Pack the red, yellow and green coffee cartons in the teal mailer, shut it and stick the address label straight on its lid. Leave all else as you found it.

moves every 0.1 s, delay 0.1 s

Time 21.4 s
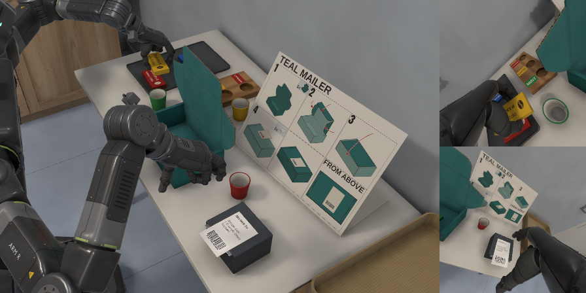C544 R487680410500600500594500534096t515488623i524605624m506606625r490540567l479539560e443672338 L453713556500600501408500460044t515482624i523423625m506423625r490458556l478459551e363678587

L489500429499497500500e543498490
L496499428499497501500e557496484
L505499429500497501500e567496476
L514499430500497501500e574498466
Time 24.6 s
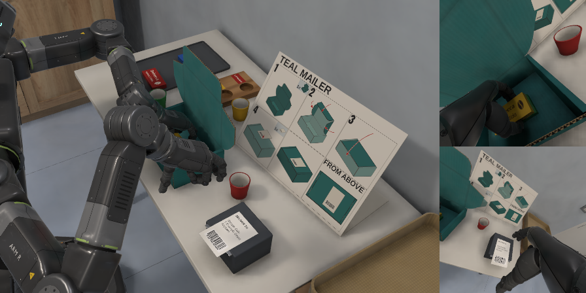C544 R487680410500600500594500534096t515488623i524605624m506606625r490540567l479539560e443672338 L474732489500600500413500450049t515485625i524421625m506421625r490458556l478459551e420683549

L498470501r500502503l500501504e501481501
L494457508r500501506l500501503e496476508
L488452518r500501504l501501505e489475516
L479464535l501501504e477483531
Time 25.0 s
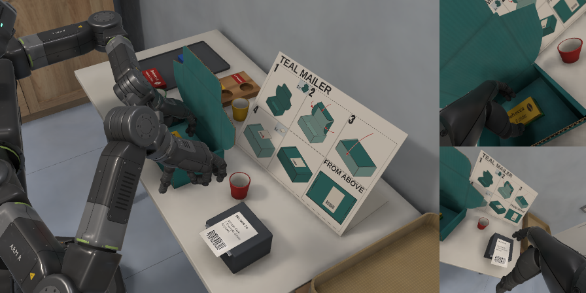C544 R488680410500600500594500534096t515488623i524605624m506606625r490540567l479539560e443672338 L472718492500600500413500450058t515490625i524417625m506417625r490460561l478460555e419674552

L471480549500501500500r500500502l501501504e464492544
L467495556r500500502l500500502e455502549
L466497558500502501500r500500502e447503549
L466499557500502501500r500500502l500500501e442503544
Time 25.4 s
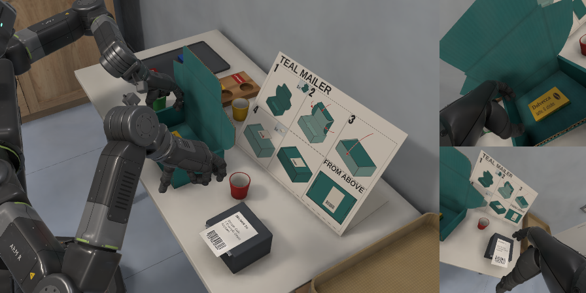C544 R487680410500600500594500534096t515488623i524605624m506606625r490540567l479539560e443672338 L462713509501600500413501451058t515490625i524417625m506417625r490460563l479461559e407673565

L467499558r500500502e436504541
L470499559500501500500r500500502e432504535
L474500561500501500500e430503528
L480499564500501500500
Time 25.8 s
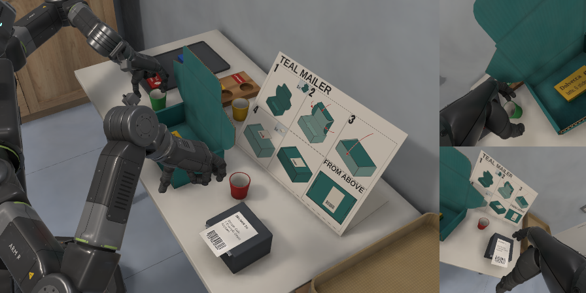C544 R487680410500600500594500534096t515488623i524605624m506606625r490540567l479539560e443672338 L449713534500600500412500453058t515490625i524417625m506417625r490460566l478461560e376674583

L485500564500502500500
L493499566
L499500565500501500500
L504506562500501500500
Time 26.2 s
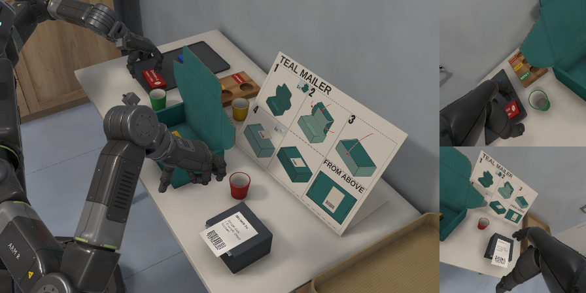C544 R487680410500600500594500534096t515488623i524605624m506606625r490540567l479539560e443672338 L445713556500600500411500455058t515490625i524417625m506417625r490460566l478461560e358676587

L507514557
L507527542
L504537526501501500500
L501539511
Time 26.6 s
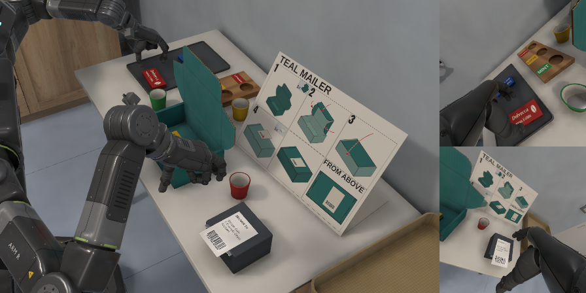C544 R487680410500600500594500534096t515488623i524605624m506606625r490540567l479539560e443672338 L448723577499600500410499456058t515490625i524417625m506417625r490460566l478461560e349679587

L500532504
L499518500
L499507499
hold
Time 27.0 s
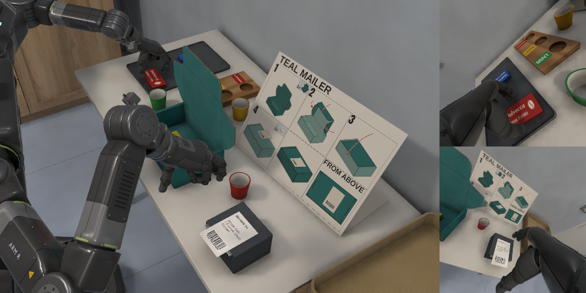C544 R487680410500600500594500534096t515488623i524605624m506606625r490540567l479539560e443672338 L448732578499600500410500457058t515490625i524417625m506417625r490460566l478461560e349681587

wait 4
L500499498
hold
hold
hold
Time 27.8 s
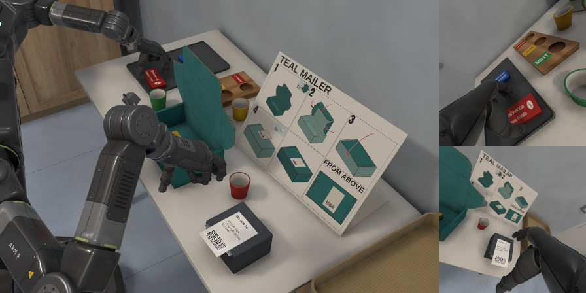C544 R487680410500600500594500534096t515488623i524605624m506606625r490540567l479539560e443672338 L448732577500600500410500457058t515490625i524417625m506417625r490460566l478461560e349681587

L499504500e501498500
L499509500e501499500
L499512500
L499512500
